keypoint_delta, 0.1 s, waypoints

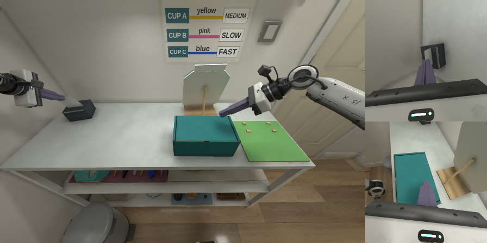R 172 330 404, -66 71 24, 34 0 94, 0. L -594 319 512, -12 70 70, 18 71 -68, 0. Base. Head -4 43. Camera 499, 0 68 73, 100 0 0

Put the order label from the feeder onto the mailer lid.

R500500499500501501500501501 L584474486512496505512488511 B500500500 E499500
